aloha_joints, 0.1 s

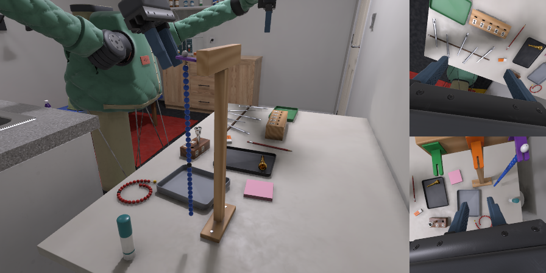R joints 30 123 -31 110 112 -58 10, 558 -743 362, 43 -6 -90, -11 -99 2, 36. L joints 113 18 -88 90 -69 98 -106, 733 -99 416, 0 0 -100, 0 -100 0, 110. Torso joints 532. Camera 747 -1231 422, -22 89 -40, 97 24 -1
[1.965, 0.307, -1.542, 1.567, -1.196, 1.711, -1.849, 1.00, 0.523, 2.139, -0.538, 1.927, 1.949, -1.012, 0.174, 0.33, 0.532]

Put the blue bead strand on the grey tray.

[1.965, 0.307, -1.542, 1.567, -1.196, 1.712, -1.849, 1.00, 0.617, 2.139, -0.658, 1.920, 1.911, -0.866, 0.156, 0.33, 0.531]
